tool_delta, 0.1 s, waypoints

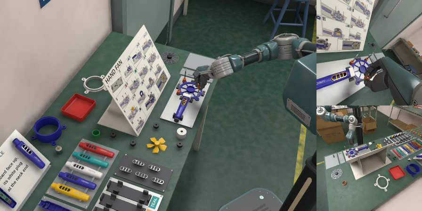R 244 1114 1210, -4 100 2, -34 -3 94, 7, tips 15 36 124, 24 58 126, 6 58 126, -10 42 56, -22 41 52. Base. Camera 1963, 4 72 69, 100 -5 0

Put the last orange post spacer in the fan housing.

R499499515501500500493t501509497i499495498m500496498r500500500l501499501 B500500500
